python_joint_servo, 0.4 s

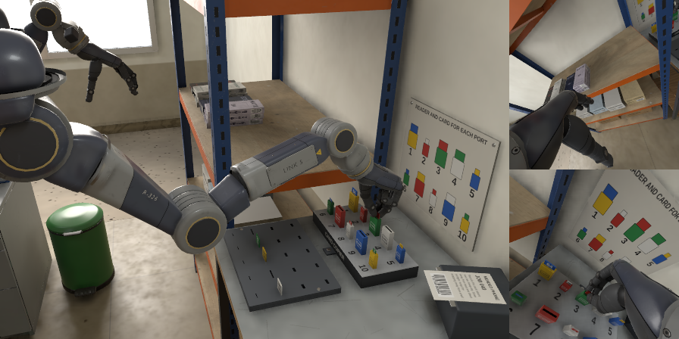R joints -2 50 6 54 -12 -63 11, 714 -227 75, 7 0 -100, 97 -23 7, 0, tips 15 40 124, 23 54 125, 6 53 125, -10 42 56, -22 42 51. L joints -87 -60 135 130 76 -107 15, 326 355 259, 0 0 -100, -100 0 0, 96, tips 15 12 123, 21 -106 124, 4 -106 125, -13 -107 122, -28 -104 102. Torso joints 635. Base. Camera 66 -790 583, 46 77 -44, 85 -52 -2
right.servo_j([-0.036, 0.874, 0.105, 0.938, -0.202, -1.099, 0.201])
right.gripper.move(0.000)
right.move_thumb(0.015, 0.040, 0.124)
right.move_index(0.023, 0.054, 0.125)
right.move_middle(0.006, 0.053, 0.125)
right.move_ring(-0.010, 0.042, 0.056)
right.move_little(-0.022, 0.042, 0.051)
left.servo_j([-1.513, -1.051, 2.359, 2.261, 1.328, -1.871, 0.266])
left.gripper.move(0.096)
left.move_thumb(0.015, 0.012, 0.123)
left.move_index(0.021, -0.106, 0.124)
left.move_middle(0.004, -0.106, 0.125)
left.move_ring(-0.013, -0.107, 0.122)
left.move_little(-0.028, -0.104, 0.102)
torso.move(0.635)
base.move(0.000, 0.000, 0.000)

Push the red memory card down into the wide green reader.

right.servo_j([-0.036, 0.873, 0.105, 0.941, -0.202, -1.102, 0.200])
right.gripper.move(0.008)
right.move_thumb(0.015, 0.035, 0.124)
right.move_index(0.023, 0.059, 0.125)
right.move_middle(0.007, 0.059, 0.125)
right.move_ring(-0.010, 0.042, 0.057)
right.move_little(-0.021, 0.041, 0.052)
left.servo_j([-1.512, -1.052, 2.361, 2.262, 1.330, -1.871, 0.266])
